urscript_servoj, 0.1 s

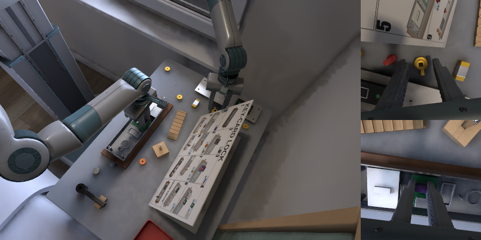R joints 38 13 -86 95 -141 86 -98, 407 26 49, 0 0 -100, 0 -100 0, 21. L joints 51 34 -82 74 66 -62 -26, 623 239 62, 4 -11 -99, -92 -39 0, 45. Torso joints 888. Base. Camera 704 -260 852, -20 41 -89, 85 52 5
servoj([0.6661, 0.2239, -1.4975, 1.6567, -2.4645, 1.5073, -1.7097]) # right
rq_move(214) # right
servoj([0.8987, 0.5995, -1.4325, 1.2954, 1.1439, -1.0840, -0.4462]) # left
rq_move(165) # left
set_torso([0.888])
set_base([0.000, 0.000, 0.0000])

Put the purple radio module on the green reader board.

servoj([0.6623, 0.2206, -1.5011, 1.6425, -2.4681, 1.4964, -1.7137]) # right
rq_move(231) # right
set_base([0.000, 0.000, -0.0001])
